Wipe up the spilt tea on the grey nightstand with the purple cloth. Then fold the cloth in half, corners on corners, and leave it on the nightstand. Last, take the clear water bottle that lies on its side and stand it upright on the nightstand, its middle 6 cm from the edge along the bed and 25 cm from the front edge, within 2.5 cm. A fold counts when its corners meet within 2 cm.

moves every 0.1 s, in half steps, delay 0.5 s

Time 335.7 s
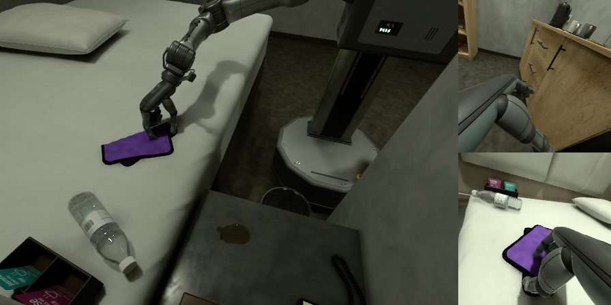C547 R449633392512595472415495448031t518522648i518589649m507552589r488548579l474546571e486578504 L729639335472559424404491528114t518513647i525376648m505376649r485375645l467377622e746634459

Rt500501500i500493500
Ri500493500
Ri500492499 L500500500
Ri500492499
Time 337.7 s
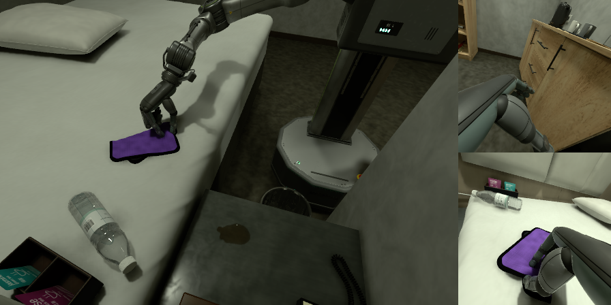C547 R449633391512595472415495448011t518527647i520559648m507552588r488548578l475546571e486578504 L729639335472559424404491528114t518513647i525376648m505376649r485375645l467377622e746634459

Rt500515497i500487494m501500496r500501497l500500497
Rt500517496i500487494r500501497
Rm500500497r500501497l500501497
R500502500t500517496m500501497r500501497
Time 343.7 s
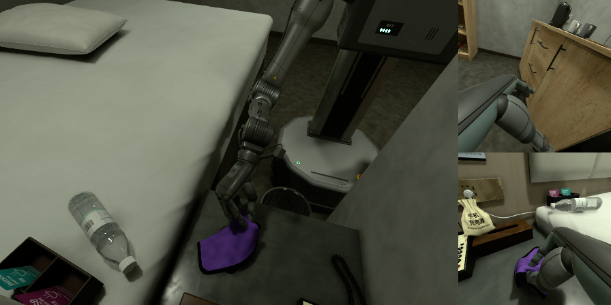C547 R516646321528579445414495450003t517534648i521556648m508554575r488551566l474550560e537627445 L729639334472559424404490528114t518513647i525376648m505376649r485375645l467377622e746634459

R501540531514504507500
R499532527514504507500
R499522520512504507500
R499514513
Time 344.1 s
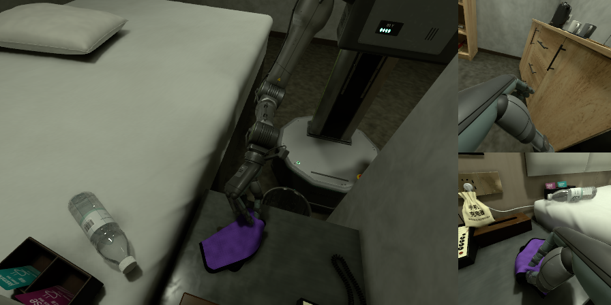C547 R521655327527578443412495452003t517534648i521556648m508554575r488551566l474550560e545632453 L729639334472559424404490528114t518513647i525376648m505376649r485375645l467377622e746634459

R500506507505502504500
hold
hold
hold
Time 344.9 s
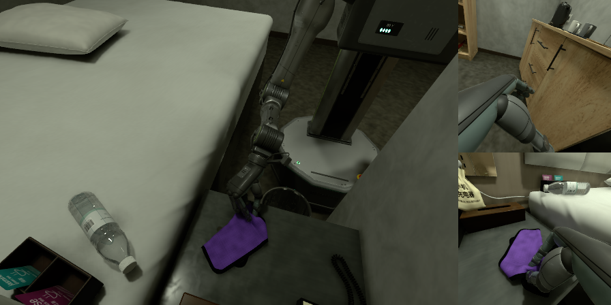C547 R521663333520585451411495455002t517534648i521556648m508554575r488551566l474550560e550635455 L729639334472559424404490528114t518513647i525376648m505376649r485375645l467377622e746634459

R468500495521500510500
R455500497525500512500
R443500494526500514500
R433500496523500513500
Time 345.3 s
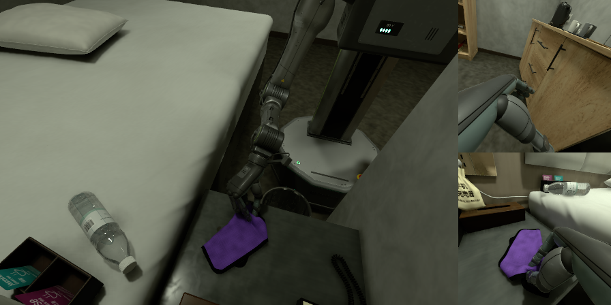C547 R520663333520585452411495455002t517534648i521556648m508554575r488551566l474550560e550635455 L729639334472559424404490528114t518513647i525376648m505376649r485375645l467377622e746634459

R427500498518500512500
R428500500513500508500
R435500500509500506500
R450500500
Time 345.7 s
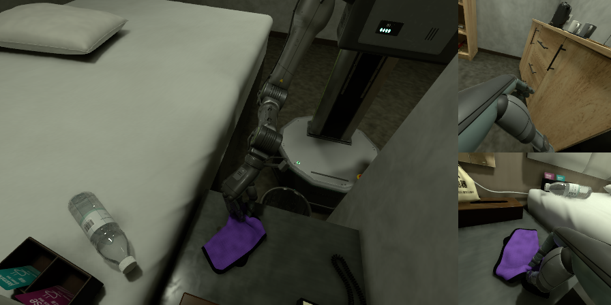C547 R515663333515591461411495454002t517534648i521556648m508554575r488551566l474550560e547633451 L729639334472559424404490528114t518513647i525376648m505376649r485375645l467377622e746634459

R464500500504500502500
R479500502
R491500501501500502500
hold
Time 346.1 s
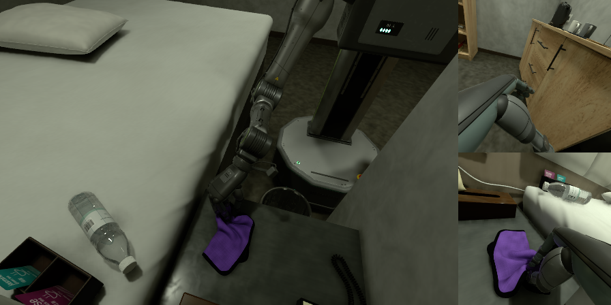C547 R503664333510595471411495454002t517534648i521555648m508554575r488551566l474550560e540628445 L729639334472559424404490528114t518513647i525376648m505376649r485375645l467377622e746634459

R498500501
hold
hold
R505500504497498499500
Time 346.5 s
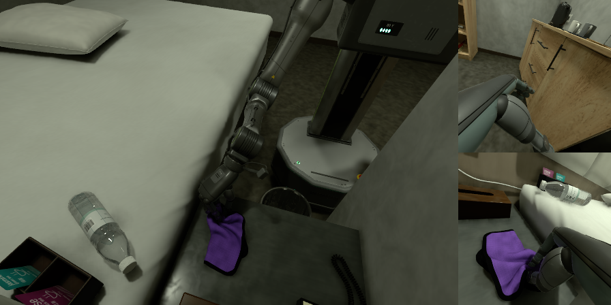C547 R498664333509596473412495454002t517534648i521555648m508554575r488551566l474550560e535625444 L729639334472559424404490528114t518513647i525376648m505376649r485375645l467377622e746634459

R513502508493494497500
R523502516487488492500
R532502522482482488500
R545502525478478486500
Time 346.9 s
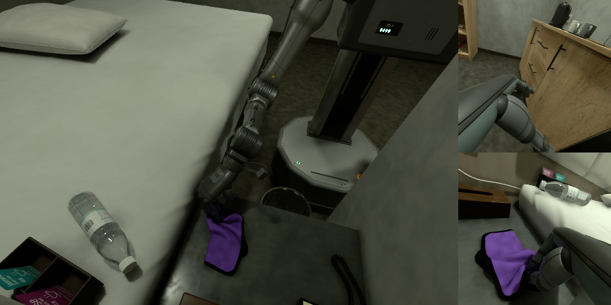C547 R497664333509596473412495454002t517534648i521555648m508554575r488551566l474550560e535625444 L729639334472559424404490528114t518513647i525376648m505376649r485375645l467377622e746634459

R557504525477478484500
R568504520477482484500
R577502514478488486500
R583502505482498488500
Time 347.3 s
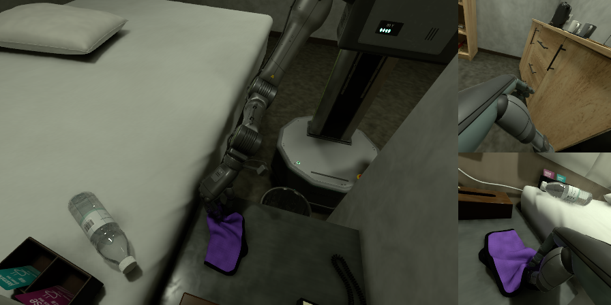C547 R499664334512595470413495450002t517534648i521556648m508554575r488551566l474550560e535626446 L729639334472559424404490528114t518513647i525376648m505376649r485375645l467377622e746634459

R586502496487504492500
R588502488491510494500
R588502480494514494500
R589502475497518495500
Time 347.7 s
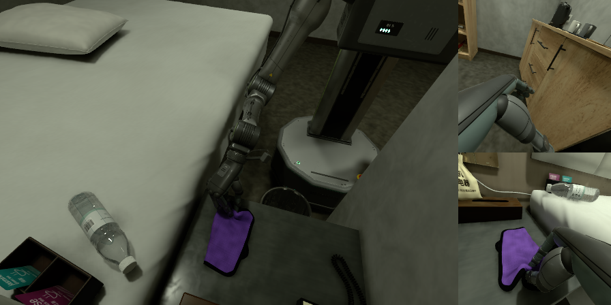C547 R508664337522589461419495442002t518534648i521556648m508554575r488551566l474550560e535629456 L729639335472559424404490528114t518513647i525376648m505376649r485375645l467377622e746634459

R587502469498520497500
R586500463499522498500
R583500459500522500500
R581500456500522500500
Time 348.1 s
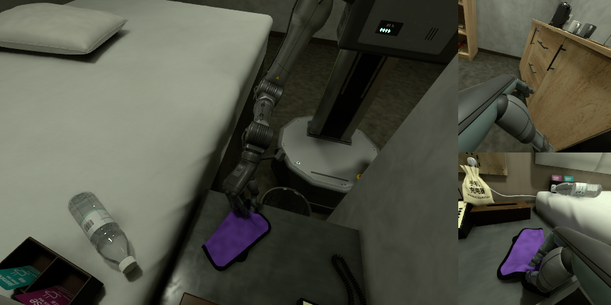C547 R521664336525585455417495444002t518534648i521556648m508554575r488551566l474550560e544634459 L729639334472559424404491528114t518513647i525376648m505376649r485375645l467377622e746634459

R579500453498522501500
R574500456498520501500
R564500460498518501500
R551500469500514500500
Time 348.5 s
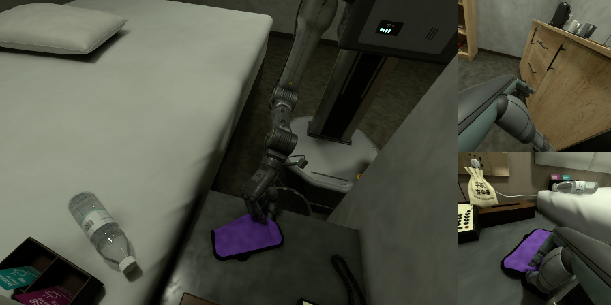C547 R534664330522585451412496453002t517535648i521556648m508554575r488551566l474550560e560637454 L729639334472559424404490528114t518513647i525376648m505376649r485375645l467377622e746634459

R538500477500512500500
hold
R513502494
hold
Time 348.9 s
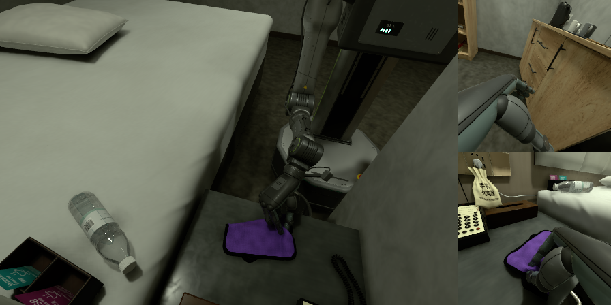C547 R545664323516585449407495464002t517535648i521556648m508554575r488551566l474550560e575636445 L729639334472559424404490528114t518513647i525376648m505376649r485375645l467377622e746634459

hold
hold
R498498501
hold
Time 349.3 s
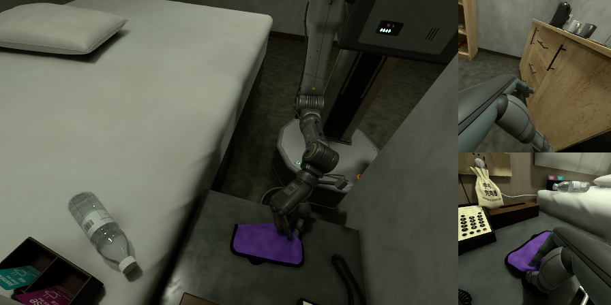C547 R551664319512585449405495469002t517535648i521556648m508554575r488551566l474550560e583635440 L729640334472559424404490528114t518513647i525376648m505376649r485375645l467377622e746634459

hold
hold
hold
R501500502t502511497i501493497m500499502r500500502l501499502
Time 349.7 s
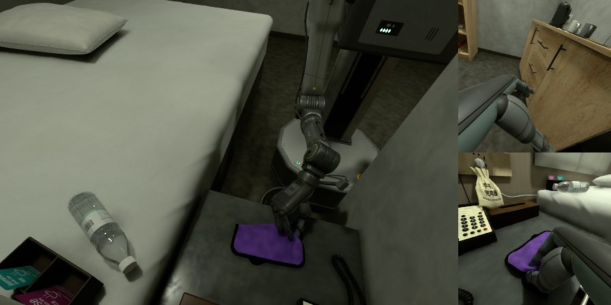C547 R551664319512585448405495469002t517535648i521556648m508554575r488551566l474550560e583634440 L729639334472559424404490528114t518513647i525376648m505376649r485375645l467377622e746634459

Rt502500500i499513502m500499507r500498507l501497503
Rt501491500i497528501m500497510r500496508l501498506
Rt502488501i498527502m499498510r500498509
Rt500487501i498527499m499500507l500499504
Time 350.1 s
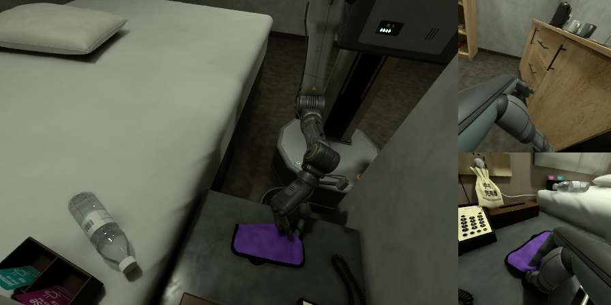C547 R551663319512585448405495469002t517535648i521556648m508554575r488551566l474550560e583635440 L729639334472559424404490528114t518513647i525376648m505376649r485375645l467377622e746634459

Rt500491500i499518498m500500503r500501504l500500502
Rt499493500i499513498m500501502r500500502l500500502
R498498501i499508499l501500502
R500492500t499504500i500502501l501500503
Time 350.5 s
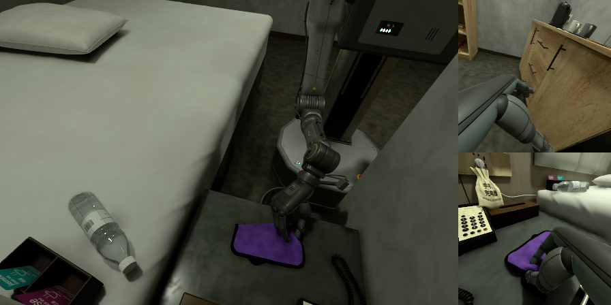C547 R551664319512585448405495470013t518532648i519573649m508551583r488548573l474547565e584635440 L729639334472559424404490528114t518513647i525376648m505376649r485375645l467377622e746634459

R502482499t500512499i501492501m500500498r500500498l501500501
R495468496502498499500t501519498i502485500m500500496r500500496l500501497
R482456495503494498500t501518496i501483498l501500497
R456454491508490497500t499492501i499500501m500500502r500500502l500500502
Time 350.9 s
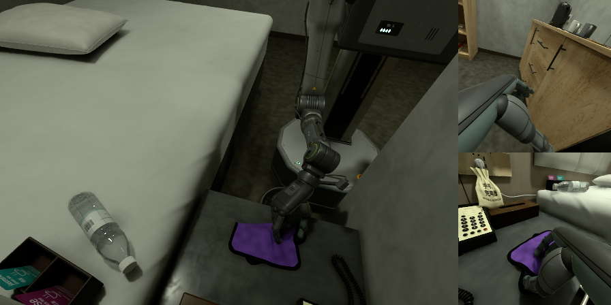C547 R551664319512585448405495470032t519522648i518594648m507551588r488548578l474547568e584635440 L729639334472559424404490528114t518513647i525376648m505376649r485375645l467377622e746634459

R428462485512484497500m500500503r500500503l500499503
R396478480517478496500
R372490477521474496500m500500501r500500501l500500501
R366500479523472495500
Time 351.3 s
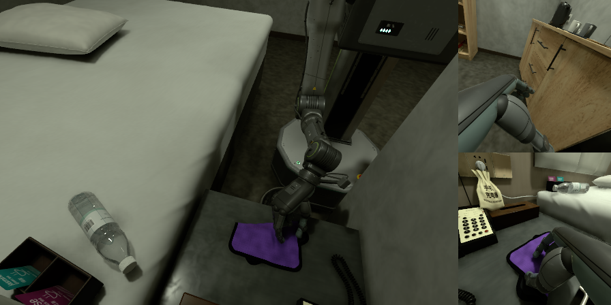C547 R551661319513585449405496469015t519535647i519584648m507552586r488548576l475547568e583634439 L729640334472559424404490528114t518513647i525376648m505376649r485375645l467377622e746634459

R371502480523474495500
R394502484518478495500
R418500489512484497500
R449498495508490497500
